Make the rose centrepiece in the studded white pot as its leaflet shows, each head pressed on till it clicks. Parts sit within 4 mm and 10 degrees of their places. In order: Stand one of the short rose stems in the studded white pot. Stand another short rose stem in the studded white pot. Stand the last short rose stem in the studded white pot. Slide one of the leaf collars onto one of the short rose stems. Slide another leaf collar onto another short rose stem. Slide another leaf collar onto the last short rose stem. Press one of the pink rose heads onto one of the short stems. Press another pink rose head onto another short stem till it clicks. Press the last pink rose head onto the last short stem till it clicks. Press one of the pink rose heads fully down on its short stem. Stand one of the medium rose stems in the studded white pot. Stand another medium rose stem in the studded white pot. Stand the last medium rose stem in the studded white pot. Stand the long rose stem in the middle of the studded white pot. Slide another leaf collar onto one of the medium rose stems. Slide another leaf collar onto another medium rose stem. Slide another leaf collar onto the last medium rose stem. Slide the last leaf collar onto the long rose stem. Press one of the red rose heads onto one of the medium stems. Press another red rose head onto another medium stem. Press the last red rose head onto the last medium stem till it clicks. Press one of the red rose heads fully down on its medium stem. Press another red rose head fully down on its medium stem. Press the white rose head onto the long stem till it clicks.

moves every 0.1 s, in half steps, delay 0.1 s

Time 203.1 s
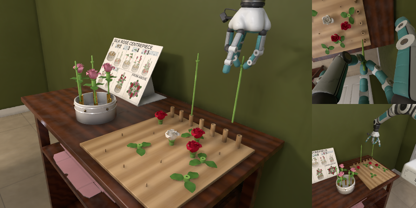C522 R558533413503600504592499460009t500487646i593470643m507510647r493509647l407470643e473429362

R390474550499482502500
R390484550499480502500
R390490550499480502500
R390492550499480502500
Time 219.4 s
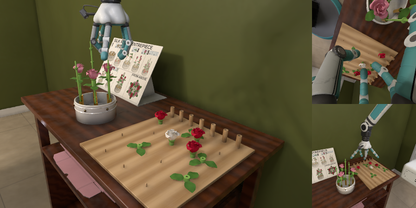C522 R471539425501600501594499535038t500473647i612464629m516522647r484522647l387463629e437401366

R554580426498466499500
R547590433498470499500
R541598440500476500500
R534606452500480500500
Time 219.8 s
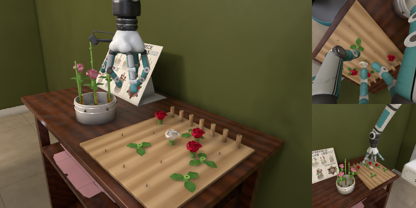C522 R482558410500600500582500557038t500473647i612464629m516522647r484522647l387463629e450410369

R526612464500484500500
R519610474501488498500
R510602483501492498500
R504582491
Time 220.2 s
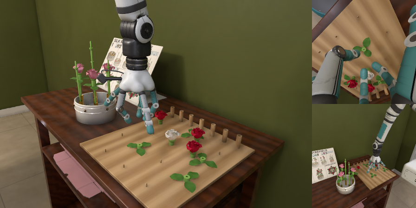C522 R488583403499600500575500566038t500473647i612464629m516522647r484522647l387463629e462428376

R500556496
R499532497
R499512497
hold
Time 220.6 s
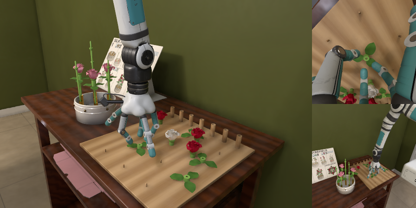C522 R488594402500600500575500566038t500473647i612464629m516522647r484522647l387463629e465435378

hold
R499514497t500503500m498496500r502497500
R499530497t500505500m497495500r503496500
R500530500498498499500t500505500m497495500r503496500
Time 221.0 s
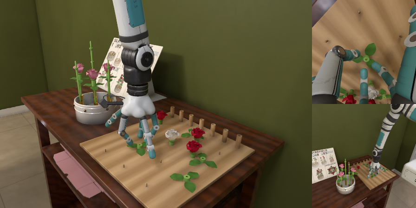C522 R488597402500600500575500566035t500475647i612464629m515520647r485521647l387463629e466438379

R500520500t500505500m496495500r503496500
R499510497t500505500m496495500r503496500
Rt500505500m496495500r503495500
Rt500505500m499500499r501500500
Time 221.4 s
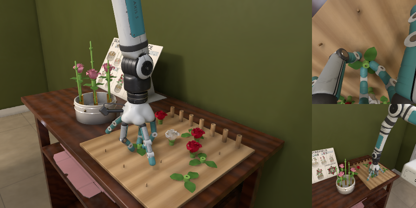C522 R488601402500600499574500567025t500480647i612464629m512515647r487517647l387463629e466441380

Rt500505500
Rt500505500
Rt500505500
Rt500505500
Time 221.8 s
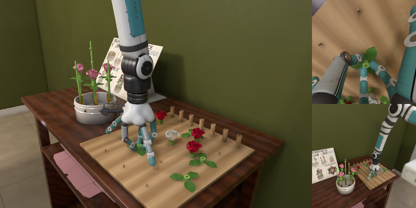C522 R488601402500600500574500567020t500487647i612464629m513516647r487516647l387463629e466441380

Rt500505500
Rt500505500
Rt500502499r502498499
Rt500503497i499500502m496497498r503496498l501501501
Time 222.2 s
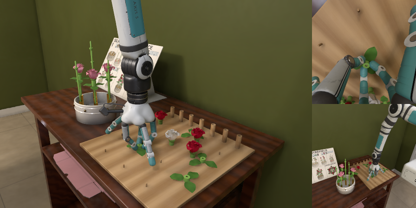C522 R488601402500600500574500567016t500493647i612464629m513516647r487517647l387463629e466441380

Rt500505495i496501503m495494496r505494496l504502504
Rt500506496i494502505m494493496r506493496l506502505
Ri494502505l506502505
Ri494502505l506502505
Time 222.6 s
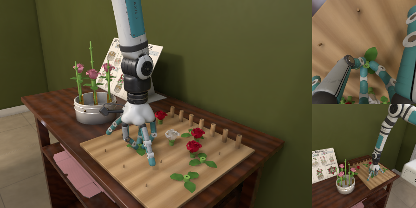C522 R488601402500600499574500567014t500495645i609465632m512515646r488515646l390465632e466441380

Ri494502505l506502505
Ri494502504l506502505
R499492497i494502504m494494496l506502504
R499484497i493502504l503501502
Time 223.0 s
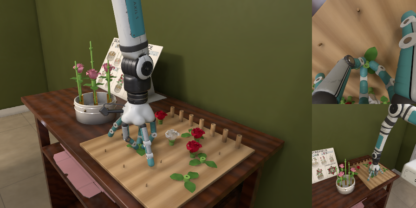C522 R488601402500600499574500567014t500495645i601467638m512515646r488515646l398467639e466441380

R499478497i493502504
R499474497i493502504l503501501
R501462498
R501446498i495502503l503501502
